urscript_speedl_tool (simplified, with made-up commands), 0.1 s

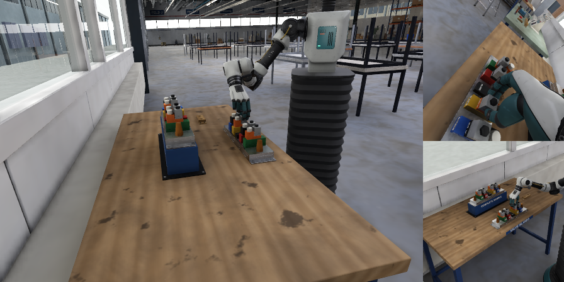R 131 338 1126, 3 100 -1, 22 -1 -97, 25, tips 13 27 124, 24 67 125, 5 68 126, -10 43 56, -22 41 51. Base. Camera 1327, -1 37 93, 100 4 0

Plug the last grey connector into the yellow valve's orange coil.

speedl(in_tool([0.025, -0.019, -0.090, 0.00, 0.00, 0.00]), a=5)
rq_move(172)
set_thumb([0.000, 0.000, 0.000])
set_index([0.000, 0.000, 0.000])
set_middle([0.000, 0.000, 0.000])
set_ring([0.000, 0.000, 0.000])
set_little([0.000, 0.000, 0.000])
set_base([0.000, 0.000, 0.00])
